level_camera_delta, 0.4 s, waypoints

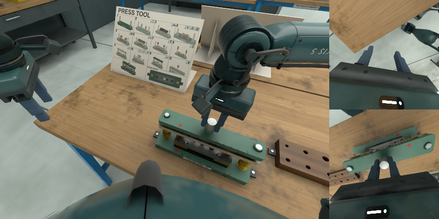R 118 314 234, 0 100 0, -87 0 50, 24. L -302 282 265, 0 100 0, 37 0 -93, 60. Base. Head -5 48. Camera 1324, 0 74 67, 100 0 0

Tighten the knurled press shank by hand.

R501500500500604500476 L500500500 B500500500
